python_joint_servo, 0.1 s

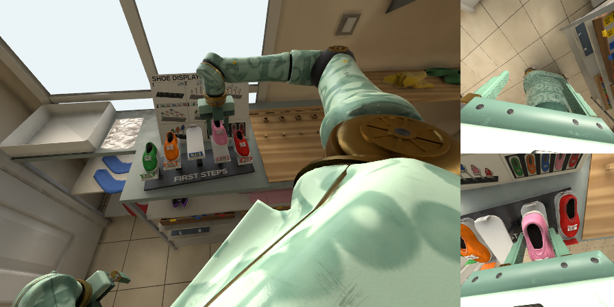R joints 86 69 -88 103 -126 102 41, 442 -389 995, 0 0 -100, -62 -78 0, 46. L joints 7 -3 -11 99 43 -127 56, 377 167 768, 0 0 -100, 0 -100 0, 110. Torso joints 376. Base. Head -50 49. Camera 104 -59 1409, 42 -50 -76, -76 -65 0
right.servo_j([1.506, 1.212, -1.543, 1.799, -2.203, 1.774, 0.712])
right.gripper.move(0.046)
left.servo_j([0.129, -0.048, -0.193, 1.732, 0.747, -2.220, 0.975])
left.gripper.move(0.110)
torso.move(0.376)
base.move(0.000, 0.000, 0.000)
head.move(-0.866, 0.857)

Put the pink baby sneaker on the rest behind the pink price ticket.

right.servo_j([1.494, 1.209, -1.543, 1.798, -2.202, 1.756, 0.723])
right.gripper.move(0.036)
left.servo_j([0.129, -0.049, -0.192, 1.732, 0.748, -2.220, 0.975])
